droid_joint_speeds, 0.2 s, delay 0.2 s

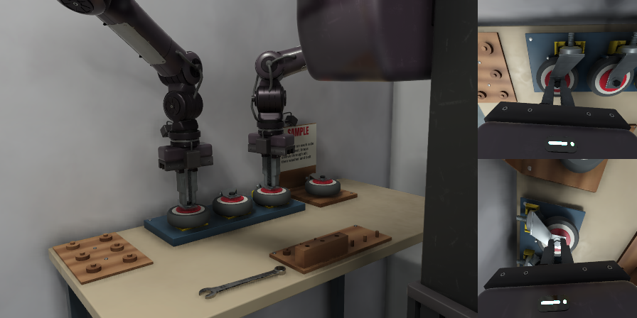R joints 74 13 -96 70 -75 -12 29, 508 -39 920, 0 0 -100, -89 -45 0, 12. L joints 90 38 -120 95 -60 -3 -30, 468 199 921, 0 1 -100, 7 -100 -1, 11. Torso joints 860. Base. Camera -447 506 1202, 88 -42 -20, -44 -90 -3

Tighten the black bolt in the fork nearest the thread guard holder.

[-0.01, -0.01, 0.02, -0.01, -0.02, -0.02, 2.19, 1.00, 0.01, 0.00, -0.02, 0.02, 0.02, -0.01, -2.14, 1.00, 0.000, 0.000, 0.000, 0.00]
